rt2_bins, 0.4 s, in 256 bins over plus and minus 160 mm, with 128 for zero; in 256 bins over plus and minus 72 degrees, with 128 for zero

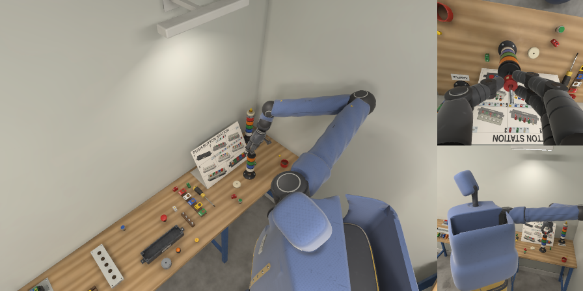R 239 -800 1079, 18 -5 -98, 55 84 6, 15, tips 0 -22 176, 15 13 178, -15 19 178. Base. Camera 220 346 2386, 14 -65 -75, -98 -19 -1

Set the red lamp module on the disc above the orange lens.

0 128 129 106 128 128 128 254 128 129 128 128 127 127 128 127 127 128 128 128
